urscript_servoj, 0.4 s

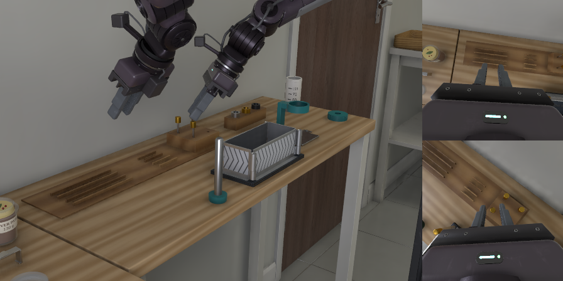R joints 44 29 -84 85 -24 -31 -112, 502 13 97, 41 39 -83, 68 -73 0, 30. L joints 53 79 -96 120 -16 -41 -77, 444 307 184, 57 3 -82, 5 -100 0, 24. Torso joints 916. Base. Camera -309 1037 503, 56 -75 -34, -80 -60 2
servoj([0.7658, 0.5033, -1.4672, 1.4821, -0.4221, -0.5432, -1.9486]) # right
rq_move(184) # right
servoj([0.9197, 1.3791, -1.6700, 2.0864, -0.2808, -0.7139, -1.3371]) # left
rq_move(199) # left
set_torso([0.916])
set_base([0.000, 0.000, 0.0000])

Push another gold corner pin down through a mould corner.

servoj([0.7547, 0.4734, -1.4853, 1.4182, -0.3835, -0.5145, -1.9753]) # right
servoj([0.9197, 1.3792, -1.6702, 2.0873, -0.2805, -0.7148, -1.3372]) # left
set_base([0.000, 0.000, -0.0001])
